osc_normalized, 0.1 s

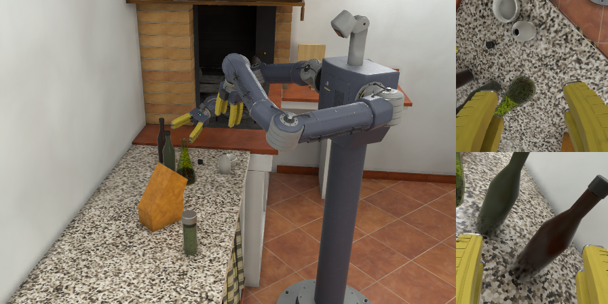R 629 -432 130, 84 44 -31, 54 -75 39, 91. L 526 -93 309, 3 -32 -95, -33 89 -31, 63. Camera 1109 1441 932, -32 -85 -42, -93 36 0

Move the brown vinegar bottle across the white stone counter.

[0.019, -0.036, 0.001, 0.124, 0.031, -0.080, -0.65, -0.006, 0.004, 0.034, 0.076, -0.056, -0.064, -0.14]
